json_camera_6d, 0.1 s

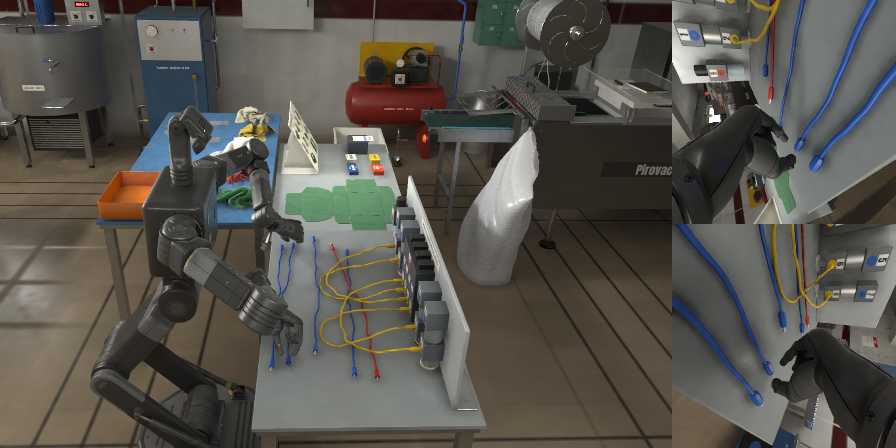R -139 369 1709, -2 96 -26, 99 6 16, 12, tips 15 28 124, 16 66 126, 6 43 74, -10 40 66, -22 39 59. L -167 63 2269, -7 30 95, -99 -14 -3, 11, tips 15 -28 124, 15 -66 125, 7 -43 75, -10 -40 66, -21 -39 59. Base. Camera 1181, 3 -88 -48
{"right": {"position": [-0.139, 0.369, 1.709], "rotation": [-0.169, 0.256, 0.952, 0.985, 0.061, 0.159], "gripper": 0.012, "thumb": [0.015, 0.028, 0.124], "index": [0.016, 0.066, 0.126], "middle": [0.006, 0.043, 0.074], "ring": [-0.010, 0.040, 0.066], "little": [-0.022, 0.039, 0.059]}, "left": {"position": [-0.167, 0.063, 2.269], "rotation": [-0.120, 0.945, -0.303, -0.990, -0.137, -0.034], "gripper": 0.011, "thumb": [0.015, -0.028, 0.124], "index": [0.015, -0.066, 0.125], "middle": [0.007, -0.043, 0.075], "ring": [-0.010, -0.040, 0.066], "little": [-0.021, -0.039, 0.059]}, "base": [0.000, 0.000, 0.000]}

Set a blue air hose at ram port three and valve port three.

{"right": {"position": [-0.140, 0.382, 1.717], "rotation": [-0.109, 0.264, 0.958, 0.993, -0.015, 0.117], "gripper": 0.012, "thumb": [0.015, 0.027, 0.124], "index": [0.015, 0.066, 0.125], "middle": [0.006, 0.044, 0.074], "ring": [-0.010, 0.040, 0.066], "little": [-0.021, 0.040, 0.059]}, "left": {"position": [-0.168, 0.077, 2.276], "rotation": [-0.061, 0.952, -0.300, -0.998, -0.059, 0.014], "gripper": 0.011, "thumb": [0.015, -0.028, 0.124], "index": [0.015, -0.066, 0.125], "middle": [0.007, -0.043, 0.075], "ring": [-0.010, -0.041, 0.066], "little": [-0.021, -0.039, 0.059]}, "base": [0.000, 0.000, 0.000]}
